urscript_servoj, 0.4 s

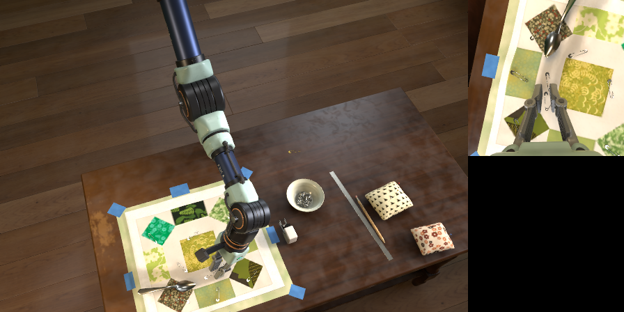R joints -60 34 46 -24 -76 -96, 351 416 24, 38 -14 -91, -34 -94 0, 14. Torso joints 91. Base. Camera 639 681 1144, -45 -33 -83, -59 80 0
servoj([-1.0408, 0.5908, 0.7952, -0.4217, -1.3281, -1.6687])
rq_move(219)
set_torso([0.091])
set_base([0.000, 0.000, 0.0000])

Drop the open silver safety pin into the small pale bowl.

servoj([-1.0404, 0.5927, 0.7853, -0.4219, -1.3193, -1.6660])
set_base([0.000, 0.000, 0.0003])
